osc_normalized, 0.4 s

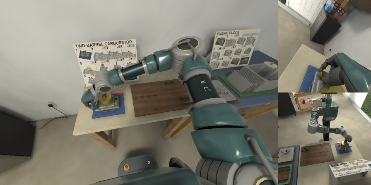R 431 186 78, 4 1 -100, 20 98 2, 0, tips 5 37 125, 26 56 126, 7 45 69, -10 41 62, -21 40 56. Base. Head -10 52. Camera 128 -14 543, 60 -11 -79, -17 -98 0

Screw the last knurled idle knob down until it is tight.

[0.000, 0.000, 0.000, 0.000, 0.000, 0.000, 1.00, 0.024, -0.015, -0.005, -0.017, 0.019, -0.002, 0.000, 0.000, 0.000, 0.000, 0.000, 0.000, 0.000, 0.000, 0.000, 0.000, 0.000, 0.000, 0.000, 0.000]
